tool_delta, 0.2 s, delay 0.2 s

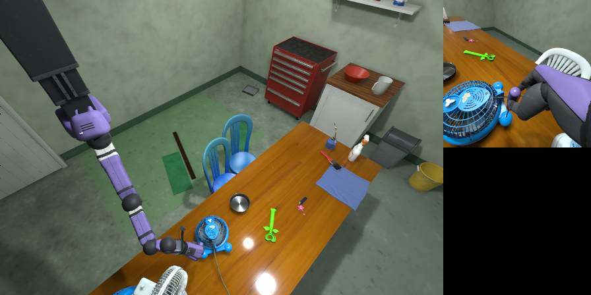R -121 1246 343, 16 90 40, 90 4 -43, 1, tips 18 31 121, 16 63 122, 7 32 70, -8 28 65, -17 31 56. Base. Camera 2238, 0 76 65, 100 0 0

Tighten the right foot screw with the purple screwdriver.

R499501502500500500499t503537479i508460481m500499500r500500499l500500501
